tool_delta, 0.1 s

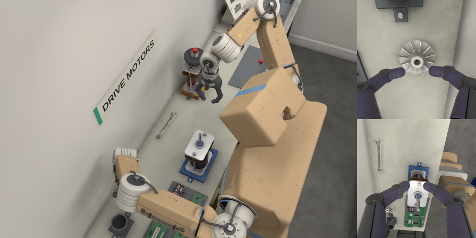R 81 1072 813, 0 100 0, 93 0 -38, 23, tips 0 -20 146, 0 20 147. L -247 1343 542, 0 100 0, -89 0 45, 37, tips 0 28 130, 0 -26 130. Base. Camera 1388, -3 83 56, 100 4 0

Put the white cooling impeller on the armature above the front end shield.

R500500500500500500499t500500500i500500500 L501501514500500500501t500500500i500500500 B500500500
